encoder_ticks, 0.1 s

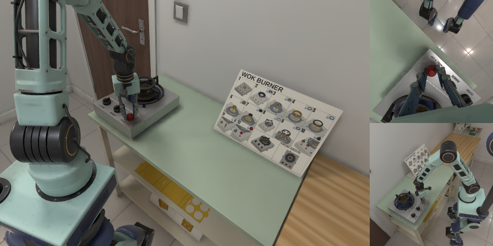R joints -21 27 -17 123 15 33 134, 425 39 99, -1 0 -100, -63 78 0, 29. Torso joints 375. Base. Camera -206 -373 739, 71 18 -68, 32 -95 7
1813,2351,1851,3448,2214,2418,3569,29,375,0,0,2048

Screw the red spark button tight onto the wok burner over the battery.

1755,2361,1785,3445,2269,2431,3773,23,376,0,0,2048
